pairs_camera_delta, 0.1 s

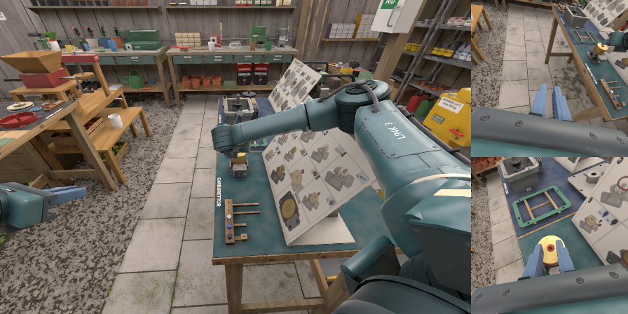R 9 -35 696, 18 6 98, 98 10 -19, 24. L -355 77 424, 22 -3 97, 96 17 -22, 12. Base. Camera 512, 0 -79 -61

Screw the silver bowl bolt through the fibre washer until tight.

R: position x=-4 y=+9 z=-23 rotation rx=-6.5 ry=-2.5 rz=-13.2 | L: position x=+0 y=+0 z=+0 | base forward=+0 left=+0 turn_left=+0.0
